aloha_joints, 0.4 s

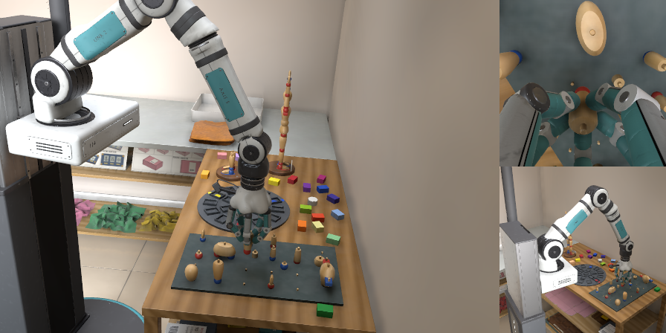R joints 0 44 106 0 30 -26, 573 1 104, 0 0 -100, 90 44 0, 21, tips 0 -18 146, 18 -6 146, 11 15 146, -11 15 146, -18 -6 146. Torso joints 723. Base. Camera 809 -1038 790, -21 89 -41, 96 26 6
[-0.001, 0.771, 1.842, -0.001, 0.526, -0.457, 0.13, 0.000, -0.018, 0.146, 0.018, -0.006, 0.146, 0.011, 0.015, 0.146, -0.011, 0.015, 0.146, -0.018, -0.006, 0.146, 0.723, 0.000, 0.000, 0.000]

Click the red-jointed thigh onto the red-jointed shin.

[-0.167, 0.643, 1.930, 0.000, 0.569, -0.293, 0.04, 0.000, -0.008, 0.140, 0.002, -0.001, 0.137, 0.001, 0.002, 0.137, -0.001, 0.002, 0.137, -0.002, -0.001, 0.137, 0.723, 0.000, 0.000, 0.000]
